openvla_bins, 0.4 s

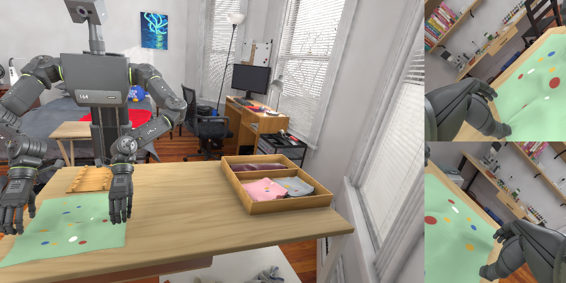R -509 219 577, -6 96 26, 27 27 -92, 56, tips 13 5 104, 18 74 106, 3 73 105, -11 74 102, -23 73 92. L -284 217 638, -5 96 26, -24 -27 93, 56, tips 13 -5 105, 18 -73 106, 4 -74 105, -11 -74 102, -23 -73 92. Base. Camera 499, 8 -93 -37

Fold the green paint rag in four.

126 130 139 139 129 132 177 128 128 128 128 128 128 128 128 128 128 128 128 128 128 128 125 130 138 140 124 129 180 128 128 128 128 128 128 128 128 128 128 128 128 128 128 128 128 128 128
